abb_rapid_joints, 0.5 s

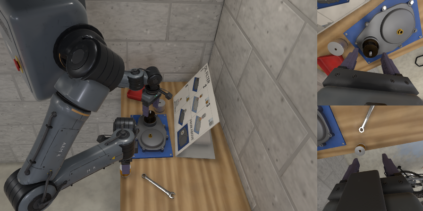R joints -48 9 -2 133 -48 -83 86, 136 -203 1001, 0 0 -100, -51 -86 0, 70. L joints 7 -4 -37 85 18 -93 125, 408 11 970, 0 0 -100, -96 -28 0, 68. Torso joints 760. Base. Camera -156 -711 1879, 47 55 -69, 80 -59 7
T_ROB_R: MoveAbsJ [-47.5,9.3,-1.5,133.2,-47.6,-83.1,86.1], vmax, fine, tool0;
T_ROB_R: g_MoveTo 70.0;
T_ROB_L: MoveAbsJ [7.1,-3.7,-36.8,85.1,18.4,-93.1,124.9], vmax, fine, tool0;
T_ROB_L: g_MoveTo 67.6;
Set_torso [759.9];
Set_base [0.0,0.0,0.0];

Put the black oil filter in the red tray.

T_ROB_R: MoveAbsJ [-47.5,9.4,-1.6,133.2,-47.5,-83.1,86.3], vmax, fine, tool0;
T_ROB_L: MoveAbsJ [6.5,-6.0,-34.3,76.7,17.8,-85.2,123.3], vmax, fine, tool0;
